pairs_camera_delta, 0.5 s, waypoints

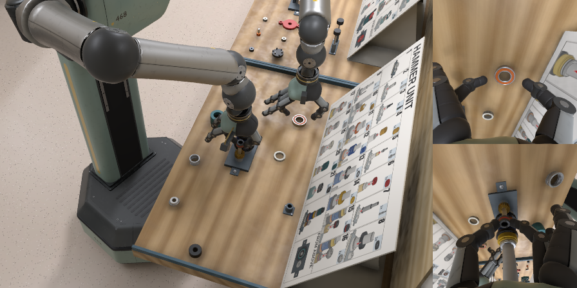R 64 -7 1356, 6 46 89, -93 -30 22, 15, tips 0 -18 145, 23 84 142, 0 15 146, -23 84 142. L 246 -85 1494, 1 63 78, 98 16 -14, 60, tips 0 40 137, 23 -103 129, 0 -38 138, -23 -101 130. Camera 1945, 0 -62 -78

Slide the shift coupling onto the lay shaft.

R: position x=+0 y=+20 z=+25 rotation rx=-0.4 ry=-0.1 rz=+0.1 grip=-15 thumb thumb_x=+0 thumb_y=+4 thumb_z=-1 index index_x=+0 index_y=-1 index_z=+1 middle middle_x=+0 middle_y=-6 middle_z=-2 ring ring_x=+0 ring_y=+0 ring_z=+0 | L: position x=+0 y=+0 z=+0 grip=+1 thumb thumb_x=+0 thumb_y=+0 thumb_z=+0 index index_x=+0 index_y=+0 index_z=+1 middle middle_x=+0 middle_y=+0 middle_z=+0 ring ring_x=+0 ring_y=-2 ring_z=-1
